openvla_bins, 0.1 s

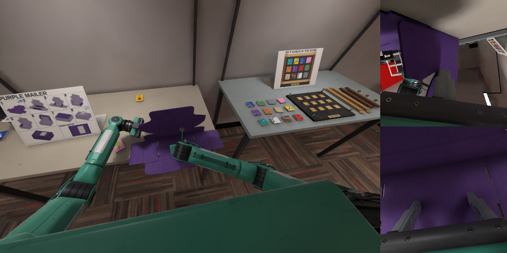R -61 113 759, -14 2 99, 98 -16 14, 89. L -211 24 746, 97 18 14, 13 -94 31, 0. Base. Camera 1450, 0 -65 -76

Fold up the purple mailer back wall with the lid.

128 128 128 128 128 128 209 130 132 128 133 121 140 0 128 128 128
